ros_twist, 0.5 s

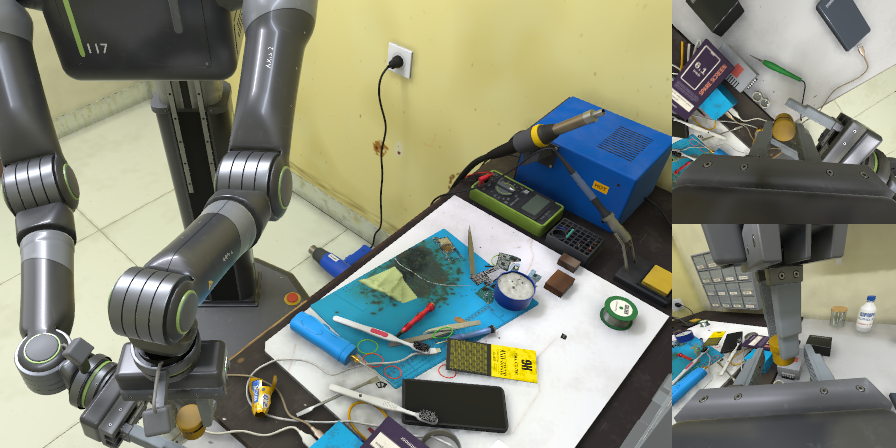R 660 129 146, 35 92 -17, 93 -36 0, 56. L 659 129 175, 0 0 -100, 2 -100 0, 32. Camera 1022 301 836, -72 1 -69, 1 100 0

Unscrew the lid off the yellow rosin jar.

right_twist: {linear: {x: -0.002, y: -0.001, z: 0.001}, angular: {x: 0.00, y: 0.00, z: 0.00}}
right_gripper: {position: 0.013}
left_twist: {linear: {x: 0.000, y: 0.000, z: 0.000}, angular: {x: 0.00, y: 0.00, z: 0.00}}
left_gripper: {position: 0.000}
